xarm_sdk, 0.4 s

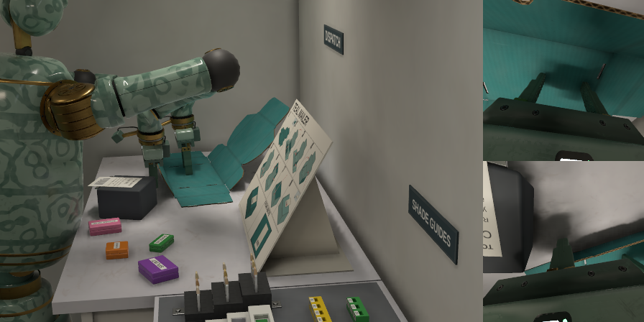R 373 -80 38, 10 15 -98, 51 84 18, 0. L 573 31 15, 5 -3 -100, 55 83 0, 69. Base. Camera -696 -1597 610, 65 71 -27, 73 -68 -3
right.set_servo_cartesian([372.5, -80.1, 38.0, 169.6, 0.3, 148.4])
right.set_gripper_position(0)
left.set_servo_cartesian([573.3, 31.2, 15.1, 179.9, 3.1, 146.4])
left.set_gripper_position(534)
base.move(0.0, 0.0, 0.0)

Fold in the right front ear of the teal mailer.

right.set_servo_cartesian([416.2, -106.7, 38.0, 169.6, 0.3, 148.9])
left.set_servo_cartesian([572.9, 31.7, 1.6, 179.5, 2.9, 145.9])
left.set_gripper_position(537)
